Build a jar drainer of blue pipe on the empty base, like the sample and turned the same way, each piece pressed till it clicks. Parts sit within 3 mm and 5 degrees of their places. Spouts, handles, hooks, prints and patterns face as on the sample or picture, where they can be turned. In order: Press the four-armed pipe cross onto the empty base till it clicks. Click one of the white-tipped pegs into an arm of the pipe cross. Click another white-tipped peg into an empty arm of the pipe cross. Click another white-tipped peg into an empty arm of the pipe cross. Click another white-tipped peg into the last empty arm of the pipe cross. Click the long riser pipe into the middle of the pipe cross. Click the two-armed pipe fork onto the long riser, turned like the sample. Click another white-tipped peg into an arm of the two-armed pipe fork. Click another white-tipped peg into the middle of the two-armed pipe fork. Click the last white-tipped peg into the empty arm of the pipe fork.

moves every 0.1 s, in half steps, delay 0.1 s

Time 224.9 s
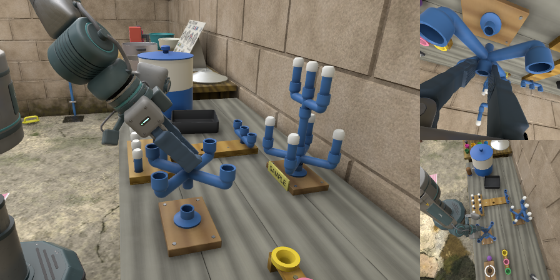C523 R494569377561577518472500596027e399450402

R495530490
R496516499
hold
hold
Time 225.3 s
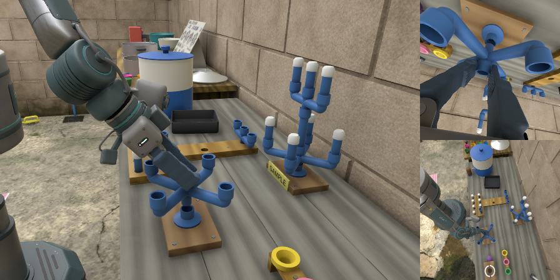C523 R494574375562577518472500596027e400454401

hold
R498500499500498500500
R500504500
R497508501
R497508501
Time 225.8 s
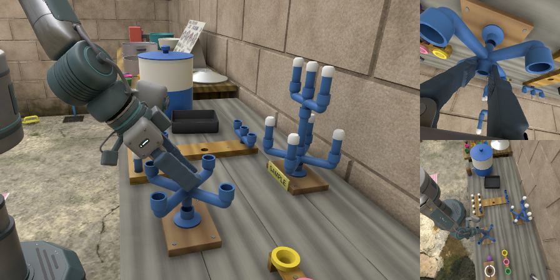C523 R494575375561577518471500596027e400455401

R497510501
R497512501
R497514501
R496518500
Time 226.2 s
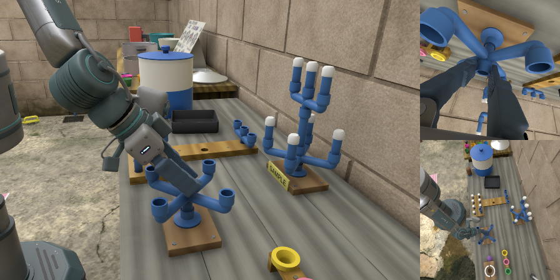C523 R494578375561577519471500596027e401458400

R496522500
R496526500
R496528500500500500500
R497538501
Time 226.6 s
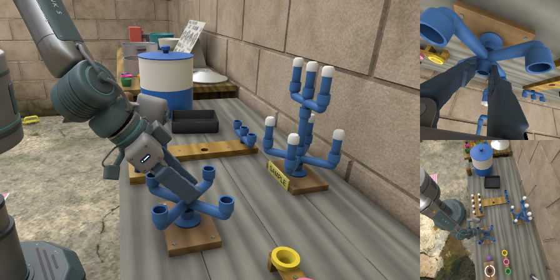C523 R494580375562576519471500596027e402460400

R497544501
R497548501
hold
hold
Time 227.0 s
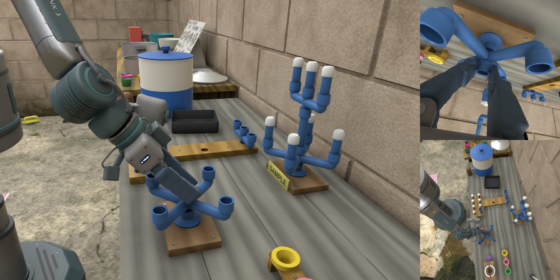C523 R494581375562576519471500596027e402462399

R497534501
R497520501
R497508501
R497498501501500503510
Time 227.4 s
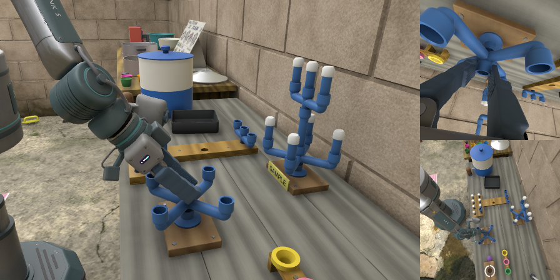C523 R494581375562576519471500596027e402461399

R498496499
hold
hold
R496494499
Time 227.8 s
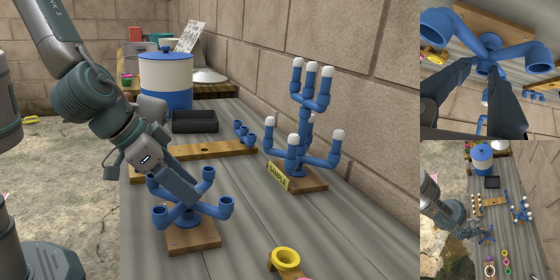C523 R494581376562576519471500596037e402460400

R491480501
R487464501
R479454505
R471456512500502500500
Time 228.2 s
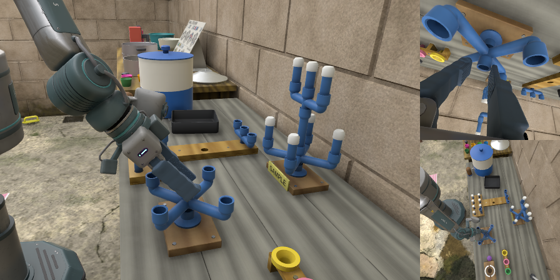C523 R493577375562576519471500596037e401457400

R460464531500506500500
R449472553501508498500
R437484574501508498500
R430490584501506498495
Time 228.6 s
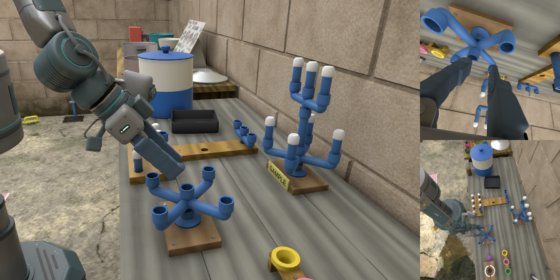C523 R483570385563576516476500597037e397442405

R428496592501508498500
R428500592501508498500
R429504593501508498500
R432506591501508498500
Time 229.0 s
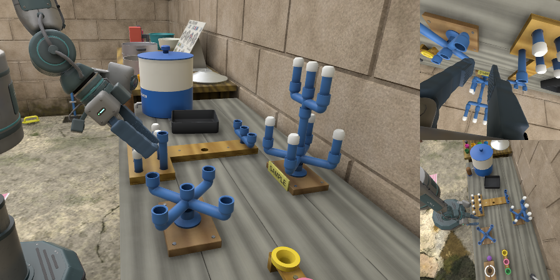C523 R468570404565575512482500598032e396433413

R437512585500508500500
R447516576500506500500
R464520553501504498500
R481520533
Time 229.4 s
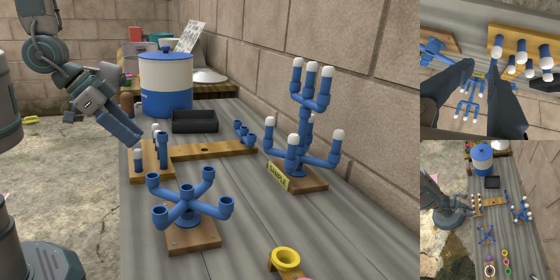C523 R458573419566574508486501599032e399432420

R492514514
R496504505502500501500
hold
hold
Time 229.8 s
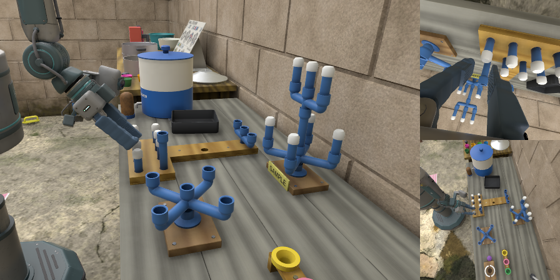C523 R457575421566574509487500599032e400434421

R504510501
R508526501
R512538503
R512540503
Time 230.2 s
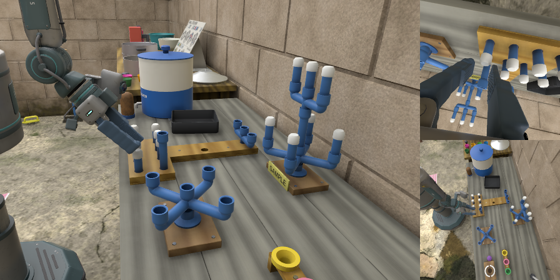C523 R458579421566575509487500599032e402436420

R511532500
R507522498
R501510498
R498502499
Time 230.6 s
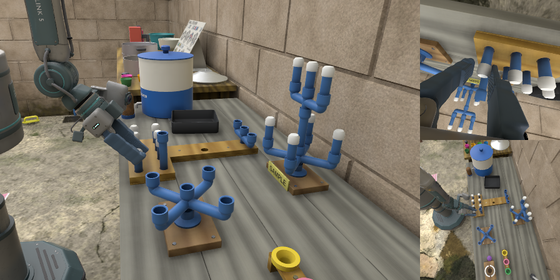C523 R461586421566575509487500599032e405443420

hold
R498498499498500499468
hold
R497496501500500500500
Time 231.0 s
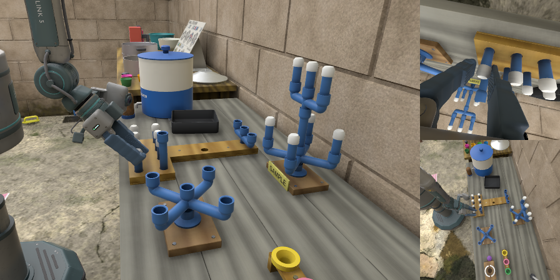C523 R461586420566574508487501599024e406444420

R497496501
R497494501
R497480501
R498462499
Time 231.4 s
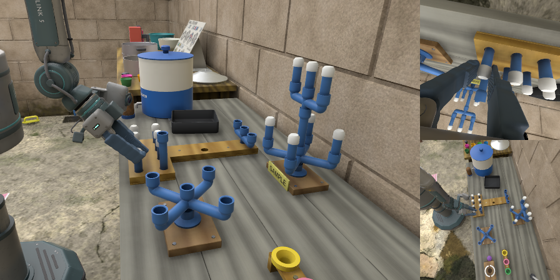C523 R461586421566575509487500599022e406443420

R501444496500502500500
R503436493500504500500
R512434485500506500500
R520438478500506500500
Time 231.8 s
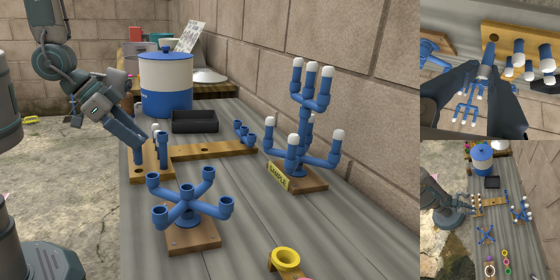C523 R462575419566574507489500599022e401435422

R529444469500506500500
R538450459501508498500
R546456449501508498500
R550462442498508499500
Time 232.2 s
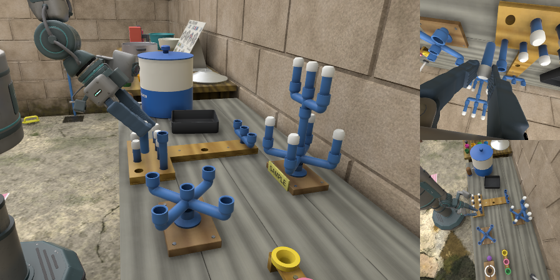C523 R469564412567574504494500600022e396427423

R559468433498510499500
R567472427498510499500
R574480421500510500500
R575484418500512500500
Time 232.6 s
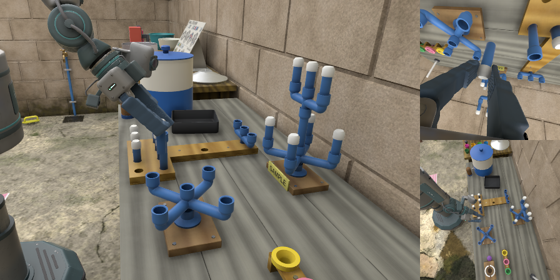C523 R484559397566575500500500600022e396429419

R577488414499512497500
R577490414499512497500
R576494416499512497500
R574496420498512499500
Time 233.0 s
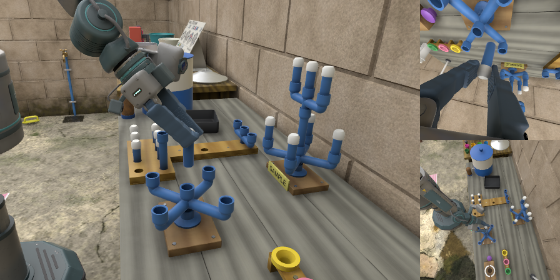C523 R498558381566575495508500600022e399436415

R568502426498510499500
R560506433501508498500
R542512452501506498500
R526514472
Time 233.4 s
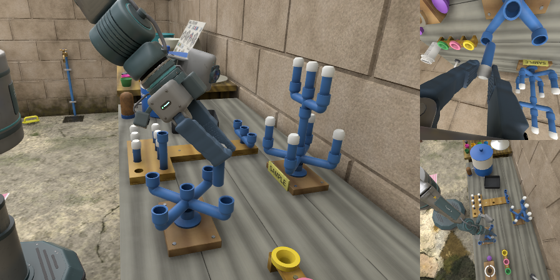C523 R511559366566575491514500599022e403449410

R511508489498502499500
hold
hold
hold
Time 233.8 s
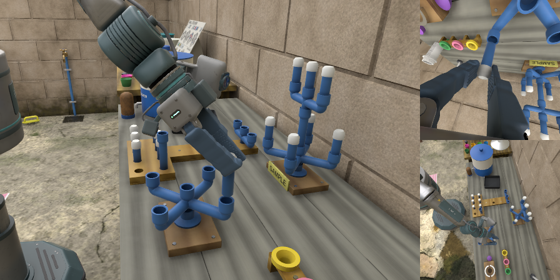C523 R514561364566574489515501599022e405454408

hold
hold
R495498502
R494498504
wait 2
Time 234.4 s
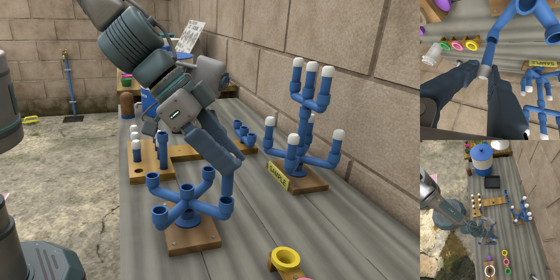C523 R514561364566575489515501599022e405454408

hold
R496504499503500499500
R496510499
R494512498
R496510500
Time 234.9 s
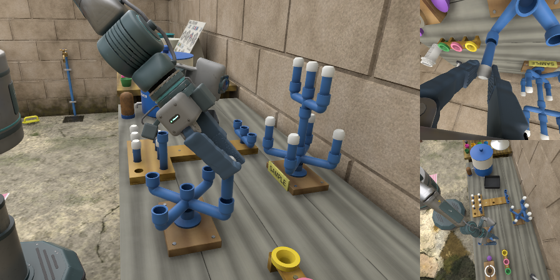C523 R514563364566574490515500599022e405456408

R496510500
R496512500
R496514500
R495520502
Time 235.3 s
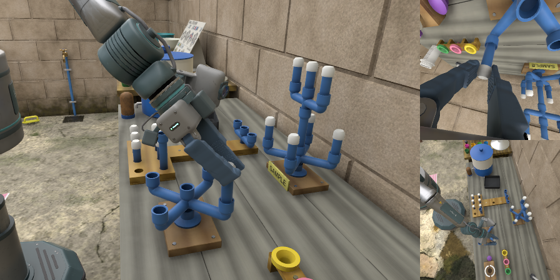C523 R514565363566574490515500599022e406458407

R496524500
R497526501
R495528502
R495536502
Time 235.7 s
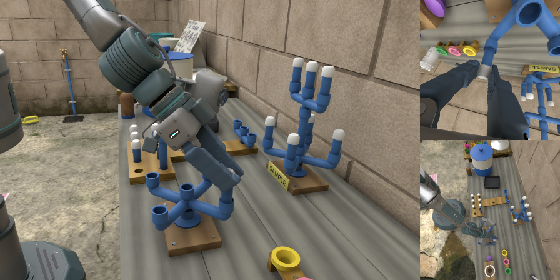C523 R514568363567574489515500599022e407460407

hold
hold
hold
R495524502
